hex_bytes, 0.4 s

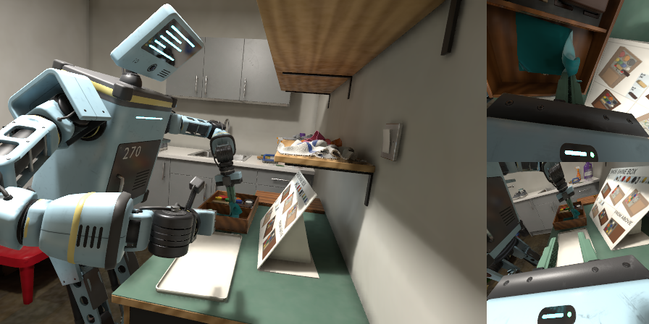R -90 238 646, 9 17 98, 100 -1 -9, 39. L -17 347 1135, 25 97 -5, 95 -26 -20, 3. Base. Camera 1259, 1 15 99, 100 -9 0

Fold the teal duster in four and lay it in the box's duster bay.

800800800800800800A5781367485D77880880BFFF800800800
